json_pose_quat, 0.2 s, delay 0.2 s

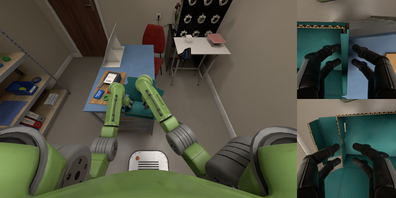R 460 -23 943, 6 -18 -98, 18 97 -17, 26, tips 18 -21 147, 18 21 147, -18 21 147, -18 -21 146. L 481 174 870, 9 -5 -99, 16 99 -4, 24, tips 19 20 146, 18 -20 147, -18 -20 147, -18 20 146. Base. Head 0 57. Camera 102 1 1575, 54 0 -84, 0 -100 0
{"right": {"position": [0.460, -0.023, 0.943], "rotation": [0.039, 0.087, 0.991, -0.090], "gripper": 0.026, "thumb": [0.018, -0.021, 0.147], "index": [0.018, 0.021, 0.147], "middle": [-0.018, 0.021, 0.147], "ring": [-0.018, -0.021, 0.146]}, "left": {"position": [0.481, 0.174, 0.870], "rotation": [0.046, 0.081, 0.995, -0.022], "gripper": 0.024, "thumb": [0.019, 0.020, 0.146], "index": [0.018, -0.020, 0.147], "middle": [-0.018, -0.020, 0.147], "ring": [-0.018, 0.020, 0.146]}, "base": [0.000, 0.000, 0.000], "head": [0.002, 0.998]}

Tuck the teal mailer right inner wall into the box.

{"right": {"position": [0.457, -0.043, 0.889], "rotation": [0.034, 0.082, 0.988, -0.126]}, "left": {"position": [0.488, 0.171, 0.873], "rotation": [0.042, 0.074, 0.994, 0.068], "gripper": 0.021, "thumb": [0.019, 0.018, 0.146], "index": [0.018, -0.019, 0.147], "middle": [-0.018, -0.019, 0.147], "ring": [-0.018, 0.019, 0.146]}}
